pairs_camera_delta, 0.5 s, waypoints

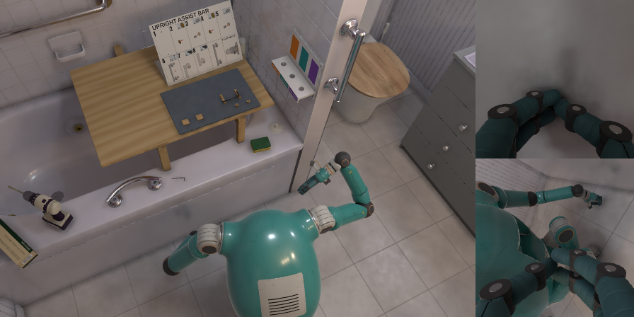R 300 150 1877, -75 62 23, 22 -9 97, 0, tips 0 -6 145, 12 5 146, -12 4 146. L -235 549 2370, -3 53 85, -46 75 -48, 0, tips 0 8 145, 12 -2 146, -12 -5 147. Base. Camera 2329, 2 -53 -85

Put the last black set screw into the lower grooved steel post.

R: thumb thumb_x=+0 thumb_y=+1 thumb_z=-1 index index_x=+0 index_y=-2 index_z=-1 middle middle_x=+0 middle_y=-1 middle_z=-1 | L: position x=+0 y=-9 z=-14 thumb thumb_x=+0 thumb_y=-4 thumb_z=-2 index index_x=+0 index_y=+2 index_z=-1 middle middle_x=+0 middle_y=+5 middle_z=-2 | base forward=+0 left=+0 turn_left=+0.0
